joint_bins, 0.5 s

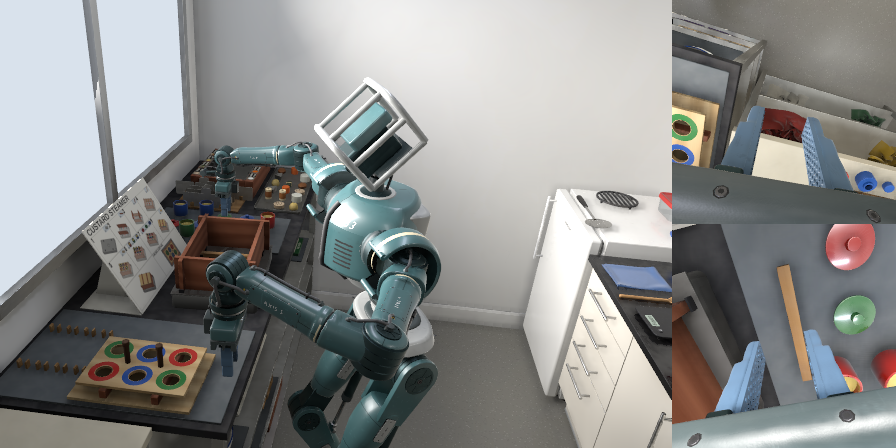R joints 94 96 -103 64 -86 82 -7, 281 -711 935, 0 0 -100, -42 -91 0, 36. L joints 97 59 -80 101 97 -105 21, 448 302 1087, 0 0 -100, 37 93 0, 34. Torso joints 416. Base. Camera 598 1193 1838, -33 -84 -44, -94 34 6

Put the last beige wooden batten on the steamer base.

98 108 94 102 172 79 110 83 128 128 128 128 128 128 128 80 128 128 128 128
